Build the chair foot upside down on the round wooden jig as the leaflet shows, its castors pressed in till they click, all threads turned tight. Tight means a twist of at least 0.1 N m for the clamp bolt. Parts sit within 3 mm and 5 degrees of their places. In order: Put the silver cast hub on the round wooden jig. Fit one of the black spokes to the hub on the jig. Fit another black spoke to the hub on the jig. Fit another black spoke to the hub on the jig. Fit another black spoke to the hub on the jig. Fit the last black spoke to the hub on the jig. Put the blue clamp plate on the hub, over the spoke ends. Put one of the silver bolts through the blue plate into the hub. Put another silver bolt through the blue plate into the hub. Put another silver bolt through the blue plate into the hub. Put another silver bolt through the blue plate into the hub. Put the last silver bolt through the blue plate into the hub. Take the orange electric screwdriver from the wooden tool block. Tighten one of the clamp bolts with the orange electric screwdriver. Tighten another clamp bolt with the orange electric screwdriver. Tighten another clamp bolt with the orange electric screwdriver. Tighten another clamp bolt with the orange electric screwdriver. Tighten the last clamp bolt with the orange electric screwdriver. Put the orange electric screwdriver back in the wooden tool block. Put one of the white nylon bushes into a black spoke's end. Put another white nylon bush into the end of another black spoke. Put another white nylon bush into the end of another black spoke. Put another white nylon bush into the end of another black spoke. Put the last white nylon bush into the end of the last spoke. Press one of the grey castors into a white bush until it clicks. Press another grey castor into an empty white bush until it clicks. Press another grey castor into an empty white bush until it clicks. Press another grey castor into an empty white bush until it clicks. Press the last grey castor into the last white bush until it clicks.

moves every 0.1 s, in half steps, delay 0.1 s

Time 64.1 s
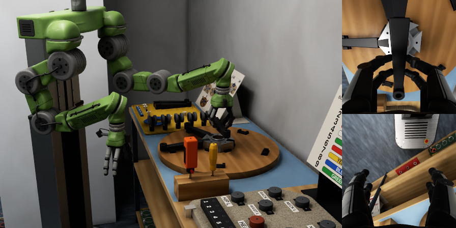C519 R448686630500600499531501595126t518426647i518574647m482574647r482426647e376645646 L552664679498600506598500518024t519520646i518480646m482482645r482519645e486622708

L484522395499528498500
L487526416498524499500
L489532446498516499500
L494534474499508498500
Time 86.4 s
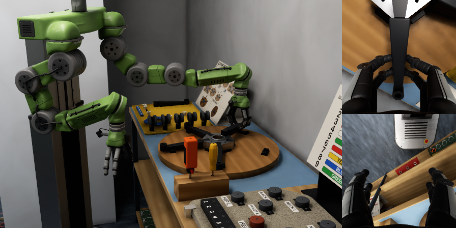C519 R448686630500600500531501595126t518426647i518574647m482574647r482426647e376644646 L578680726497600496423500564024t519519646i518479646m482481646r482518646e503618732

L498508499
L496508499
L498508499
L498508501
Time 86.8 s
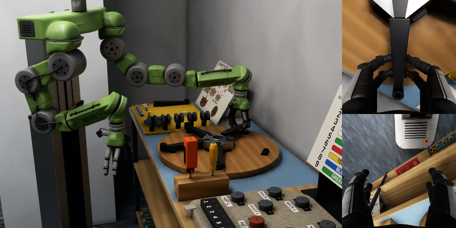C519 R448686630500600500531501595126t518426647i518574647m482574647r482426647e376644646 L578682726497600496423500564024t519519646i518480646m482481646r482518646e503619732

L498508501
L496508499
L496508499
L498508499
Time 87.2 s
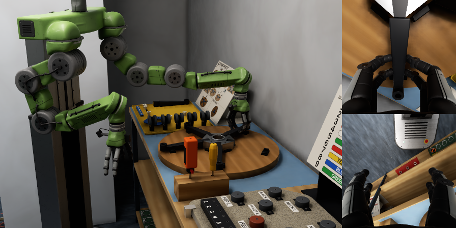C519 R448686630500600500531501595126t518426647i518574647m482574647r482426647e376644646 L578684726497600496423500564024t519519646i518480646m482481646r482518646e503620732

L498504499
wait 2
Lt500484494i500524491m500523490r500477490
Lt500501500i500501500m500501500r500499500
Li500499500m500499500r500501500
Lt500501500i500499500m500499500r500501500
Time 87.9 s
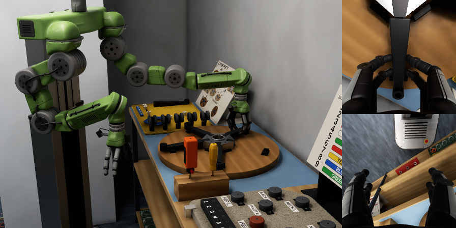C519 R448686630500600500531501595126t518426647i518574647m482574647r482426647e376644646 L578685726497600496423500564028t519522646i518477647m482479646r482521646e503620732

L498488501t500501500i500499500m500499500r500501500
L498478501t500502500i500498500m500498500r500502500
L498470499
L496470499m500497500r500502500
L496480499t500501500i500499500r500502500
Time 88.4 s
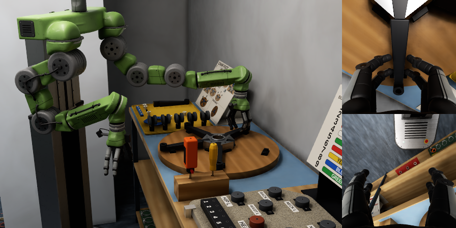C519 R448686630500600500531501595126t518426647i518574647m482574647r482426647e376644646 L578682726497600496423500564032t519524646i518476647m482477646r482522646e502619732

Lt500501500r500502500
Lt500501500m500499500r500502500
Lt500501500
L498496501t500502500i500498500m500498500r500502500
L491482512500502500500
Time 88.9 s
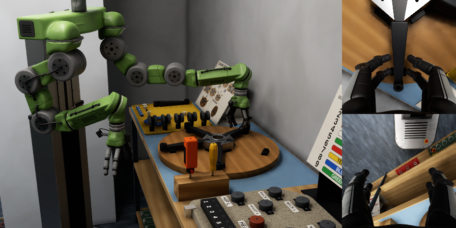C519 R448686630500600500531501595126t518426647i518574647m482574647r482426647e376644646 L578679726497600496423500564034t519525646i518475647m482475647r482525646e502618732

L480468528501504498500i500499500m500499500
L466464551501506498500
L452466572501510498500
L441470592501512498500
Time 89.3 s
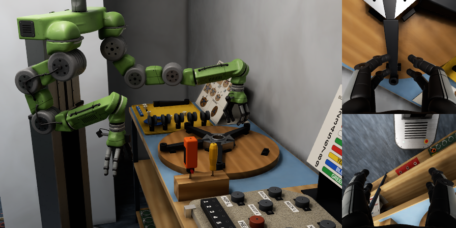C519 R448686630500600500531500595126t518426647i518574647m482574647r482426647e376644646 L573673734498600496425501567037t519527646i518473647m482473647r482526646e496619736

L433474605501512496500e446522542
L429480612501514496500e445526544
L427484613502514499500e450522543
L427488613502514499500
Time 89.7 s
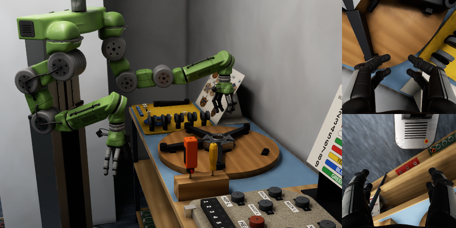C519 R448686630500600500531500595126t518426647i518574647m482574647r482426647e376645646 L560668757502600497432504574037t519527646i518473647m482473647r482526646e484625746

L426492615502516499500
L426496615505516497500
L426496615505514497500
L426498615503514497500e467506539
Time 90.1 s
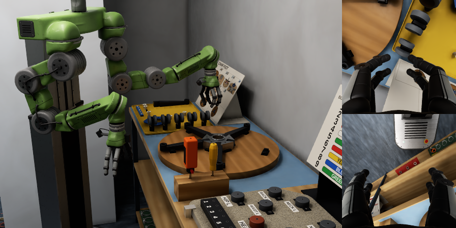C519 R448686630500600500531500595126t518426647i518574647m482574647r482426647e376645646 L547667779504600498440504580037t519527646i518473647m482473647r482526646e476627752

L426500615503514497500
L427504613505514497500
L427506613505514497500
L427506613505514497500
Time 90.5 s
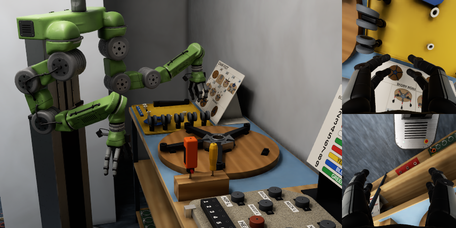C519 R448686630500600500531500595126t518426647i518574647m482574647r482426647e376645646 L532667804507600499449504586037t519527646i518473647m482473647r482526646e469630761

L427508613505514497500
L429510612505514497500
L429514612505514495500
L429516612505514495500
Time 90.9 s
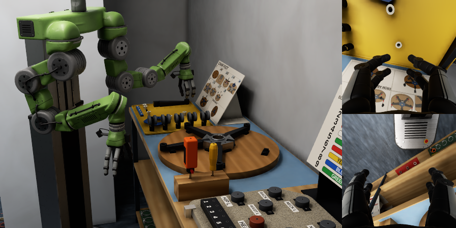C519 R448686630500600500531500595126t518426647i518574647m482574647r482426647e376645646 L517670829509600500459504591037t519527646i518473647m482473647r482526646e464631773

L428520611507514496500
L430526608507512496500
L433532605507512496500
L443536591507510498500
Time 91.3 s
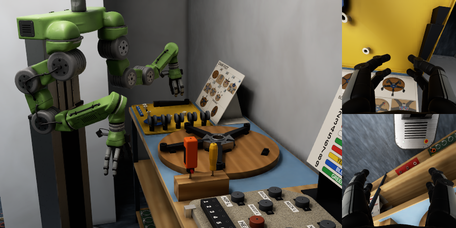C519 R448686630500600500531500595126t518426647i518574647m482574647r482426647e376645646 L503675853513599501469503595037t519527646i518473647m482473647r482526646e460632786

L454540573505508497500
L469540546504506499500
L484538523
L496524507504500499500
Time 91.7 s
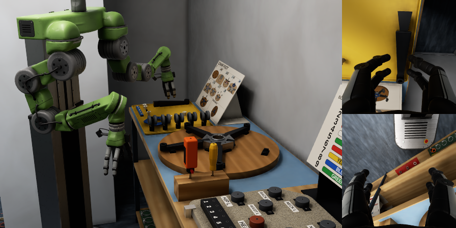C519 R448686630500600500531500595126t518426647i518574647m482574647r482426647e376645646 L493683869514599502475502597037t519527646i518473647m482473647r482526646e456630797

hold
L501500498
hold
L501502498
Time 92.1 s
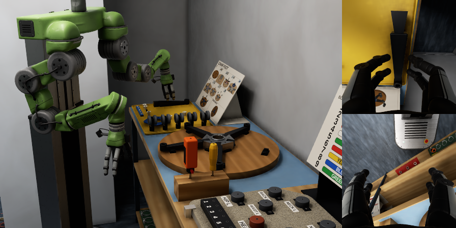C519 R448686630500600500531501595126t518426647i518574647m482574647r482426647e376644646 L492687871515599503475500597037t519527646i518473647m482473647r482526646e456631797

L499514496
L497528495
L497534495
L499528498
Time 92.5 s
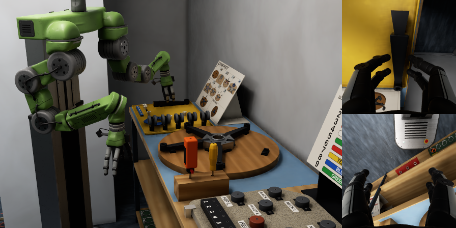C519 R448686630500600499531501595126t518426647i518574647m482574647r482426647e376645646 L492690870515599503475500597037t519527646i518473647m482473647r482526646e456633796

L499514498502500501500
hold
hold
Lt500501501
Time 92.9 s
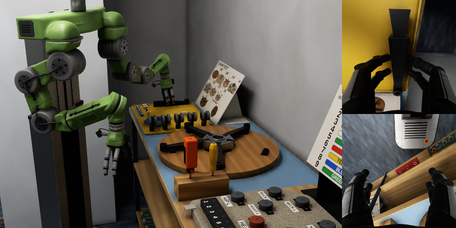C519 R448686630500600500531500595126t518426647i518574647m482574647r482426647e376644646 L492693870514599505475499597036t518526646i518473647m482473647r482526646e456634795

Lt500500501i500503500m500503500r500498500
L499510496t500497501i500505500m500505500r500495500
Lt500497501i500505500m500505500
L499512496t500496501i500501500m500505500r500495500
Lt500495500m500505500r500495500
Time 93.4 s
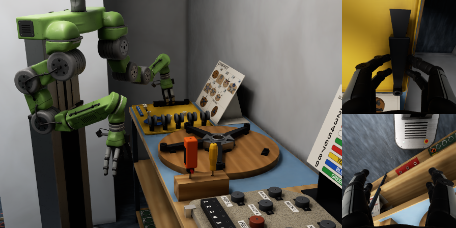C519 R448686630500600500531500595126t518426647i518574647m482574647r482426647e376644646 L492693871514599505475498597031t518524647i518476647m482477647r482522646e456634796

Lt500495500m500501500r500499500
Lt500499500i500503499m500503499r500498500
Lt500487495i500520493m500520492r500482493
Lt500476489i500535483m500536482r500467483
Lt500469484i500542476m500543475r500457474
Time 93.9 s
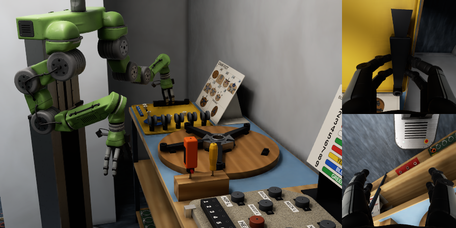C519 R448686630500600500531501595126t518426647i518574647m482574647r482426647e376645646 L492693871514599505475498597027t518522646i518479646m482480646r482520646e456634796

Li500541477r500458475
Lt500470485
hold
L502506492
L500490492
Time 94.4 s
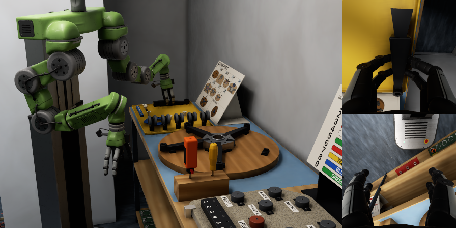C519 R448686630500600499531501595126t518426647i518574647m482574647r482426647e376645646 L492693871515599505476499597026t518521645i518479645m482480646r482519646e456634796

L500468492
L503440495
L505424489
L512426470500504500500
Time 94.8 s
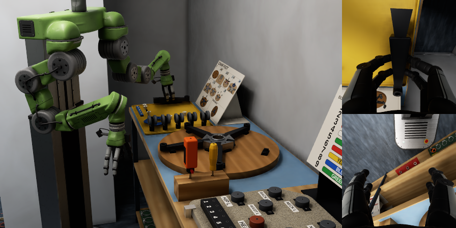C519 R448686630500600499531501595126t518426647i518574647m482574647r482426647e376645646 L492685870515599504475499597026t518521645i518479645m482480646r482519646e456633795

L524434448498506499500e510500476
L539444423498508499500
L550450405498510499500
L553456392498510499500
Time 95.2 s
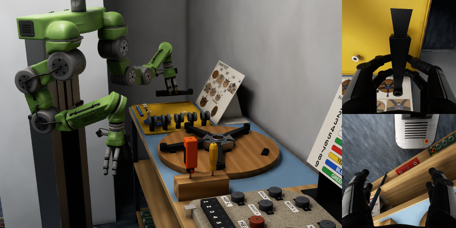C519 R448686630500600499531501595126t518426647i518574647m482574647r482426647e376645646 L498673857515599504480499598026t518521645i518479645m482480646r482519646e457633789

L557462387498510501500
L557470385498512501500
L557474385498512499500
L557478385498512499500
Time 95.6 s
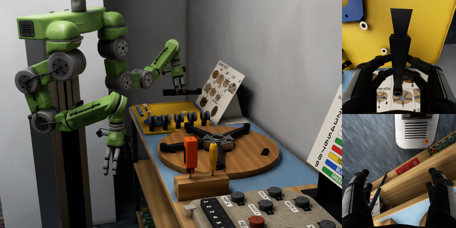C519 R448686630500600499531501595126t518426647i518574647m482574647r482426647e376644646 L510666833515599503487499599026t518521645i518479645m482480646r482519646e460634775

L558480383496512501500
L558484383496512501500
L560486381498512499500
L560490381498512499500
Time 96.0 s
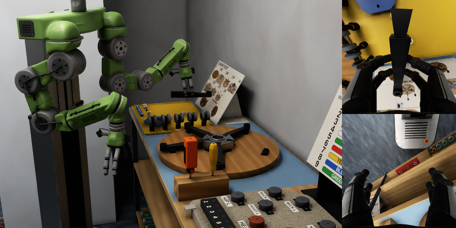C519 R448686630500600499531501595126t518426647i518574647m482574647r482426647e376644646 L522662808515599502496499600026t518521645i518479645m482480646r482519646e461633762

L558492381498512499500
L558492381498512499500
L558494381498512499500
L558496381498512499500
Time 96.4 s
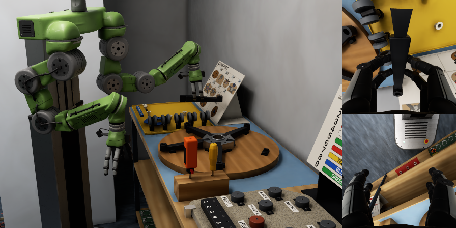C519 R448686630500600499531501595126t518426647i518574647m482574647r482426647e376645646 L535661783515599500504499600026t518521645i518479645m482480646r482519646e463632751

Re500502500 L556498382498510499500e516480463
L558498383498510499500
L555498384499512498500
L556500382499512498500
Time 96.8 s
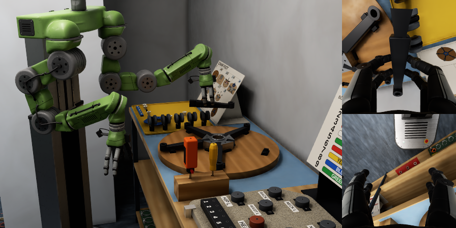C519 R448686630500600499531501595126t518426647i518574647m482574647r482426647e376645646 L547661758514599499512499599026t518521645i518479645m482480646r482519646e467629743

L558500383499512498500
L558502383498512499500
L557504385499512498500
L556504382499512498500
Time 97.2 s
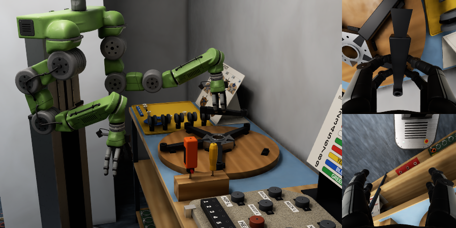C519 R448686630500600499531501595126t518426647i518574647m482574647r482426647e376645646 L559663732514599497521500598026t518521645i518479645m482480646r482519646e476627735

L555506384499510498500
L557508385499510498500
L557512385499512498500
L555514386499512498500
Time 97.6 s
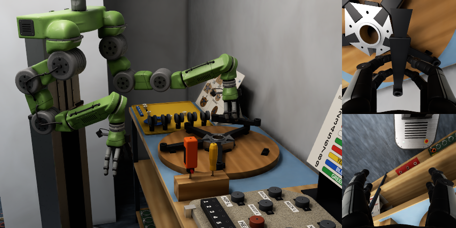C519 R448686630500600499531501595126t518426647i518574647m482574647r482426647e376645646 L571665707514599496528500596026t518521645i518479645m482480646r482519646e487623725

L551518393499510496500
L545520408499508496500
L536522427499508498500
L523528452
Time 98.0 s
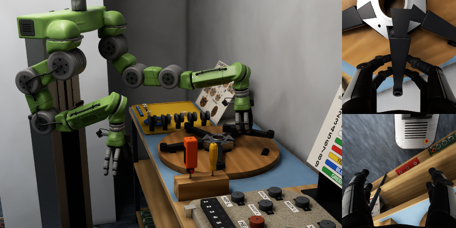C519 R448686630500600499531501595126t518426647i518574647m482574647r482426647e376645646 L581670686513599495535500594026t518521645i518479645m482480646r482519646e498617714

L512530476499502496500
L504520493
hold
hold
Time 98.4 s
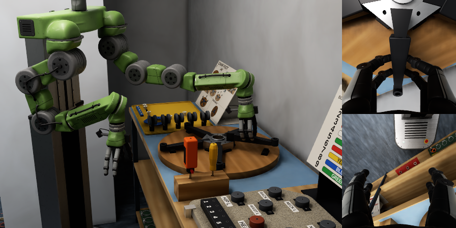C519 R448686630500600500531500595126t518426647i518574647m482574647r482426647e376645646 L584676680514599495537500593026t518521645i518479645m482480646r482519646e502615710

L498498501
hold
hold
hold
L497498503502498499500
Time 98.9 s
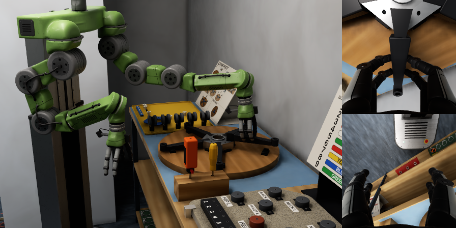C519 R448686630500600500531500595126t518426647i518574647m482574647r482426647e376645646 L584676680515599494537500593026t518521645i518479645m482480646r482519646e502615710

L497502503
L498506501
L499506502
L499506502
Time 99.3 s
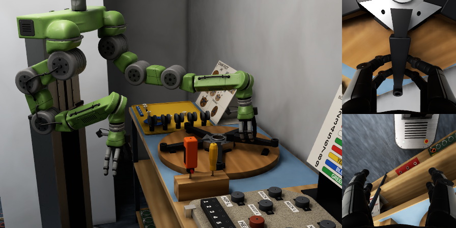C519 R448686630500600500531500595126t518426647i518574647m482574647r482426647e376645646 L584677681515599496536499593026t518521645i518479645m482480646r482519646e501616710

L498508501
L496510501
L496508501
L498506499
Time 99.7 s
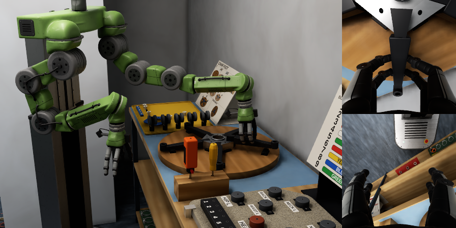C519 R448686630500600500531500595126t518426647i518574647m482574647r482426647e376645646 L584680681515599496536499593026t518521645i518479645m482480646r482519646e502617710

L498506499
L498508501
L498510501
L498508501
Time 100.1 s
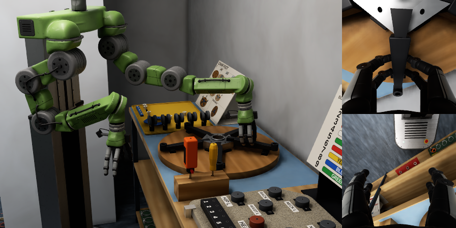C519 R448686630500600500531500595126t518426647i518574647m482574647r482426647e376645646 L584682681515599496536499593026t518521645i518479645m482480646r482519646e502618709

L498506501
L498506501
L498506501
L496508499
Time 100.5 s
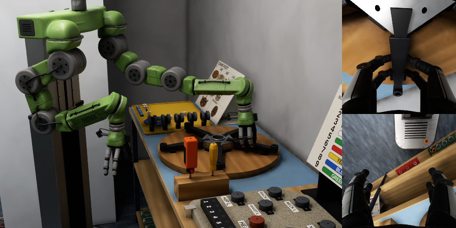C519 R448686630500600500531500595126t518426647i518574647m482574647r482426647e376645646 L584684681515599496536499593026t518521645i518479645m482480646r482519646e502618710

L496506499
hold
L498498501
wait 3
Lt500477490i500532485m500533484r500467483
Lt500492497i500512496m500512496r500488496
Lt500501500i500500501m500500501r500500501
L498496501t500501500i500499500m500499500r500501500
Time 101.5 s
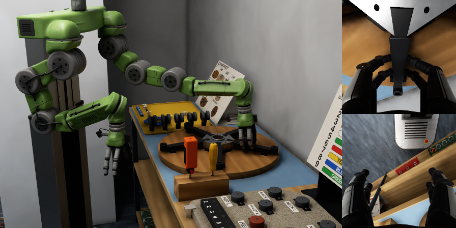C519 R448686630500600500531500595126t518426647i518574647m482574647r482426647e376645646 L584685681515599496536499593027t518522646i518478646m482479646r482520646e502619709

L498480501t500501500i500499500m500499500r500501500
L498462501t500501499i500499499m500499499r500501499
L498450499m500499499
L498452501t500501500i500499500m500498500r500503500
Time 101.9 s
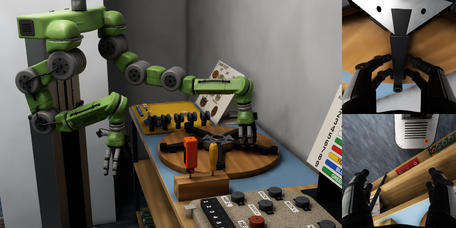C519 R448686630500600500531500595126t518426647i518574647m482574647r482426647e376645646 L584681681516599496536499593031t518523646i518476646m482478646r482522646e501618710

L498468501t500501501i500498500m500497500r500504500
Lt500502502i500498501
Lt500502501m500498501r500502501
hold
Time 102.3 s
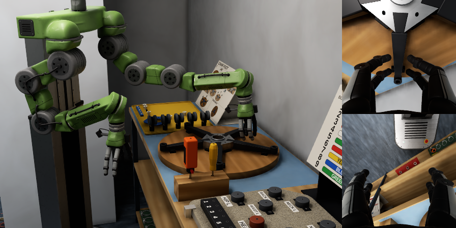C519 R448686630500600500531500595126t518426647i518574647m482574647r482426647e376645646 L584675681516599496536498593034t518525646i518475646m482475646r482525646e501615710

hold
hold
B502496503
B507486513
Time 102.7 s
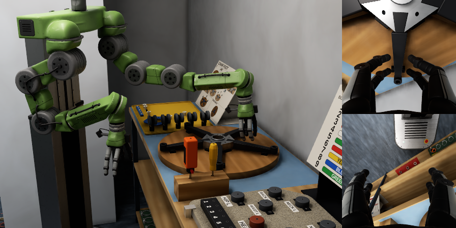C519 R448686630500600500531500595126t518426647i518574647m482574647r482426647e376645646 L584675681515599496536499593037t518526647i518474647m482474647r482526647e501615710

Lr500501500 B515472525
B521461535
B525455541
B525455541
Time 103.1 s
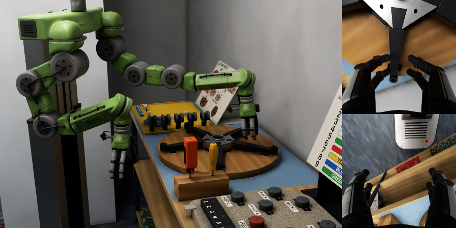C519 R456686620500600499523501597126t518426647i518574647m482574647r482426647e381645633 L587675682516599497528499596037t518526647i518474647m482474647r482527647e503615705

B522461536
B515472526
L495496511 B507487513
hold
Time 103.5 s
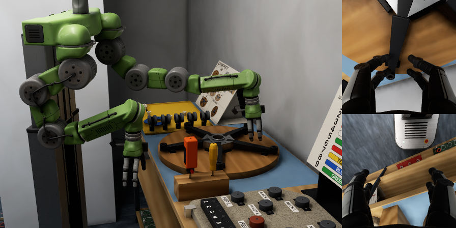C519 R467686607500600500514500599126t518426647i518574647m482574647r482426647e392645613 L592675682516599499519498598037t518526647i518474647m482474647r482527647e505615697

hold
hold
hold
hold
